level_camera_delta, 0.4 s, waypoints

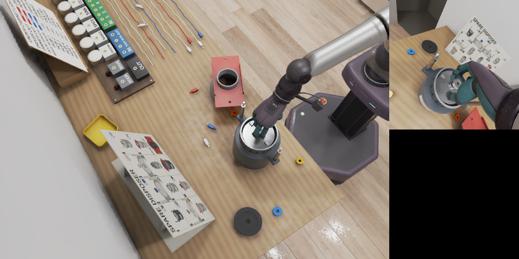R 197 1008 449, 0 100 0, -72 0 -69, 38, tips 15 22 124, 24 70 125, 6 79 126, -10 40 66, -22 39 60. Base. Camera 1207, -4 91 41, 100 5 0

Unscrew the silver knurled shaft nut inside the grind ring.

R480501501500500500497t500500500i500502501m500493499r500500500l500500500 B500500500
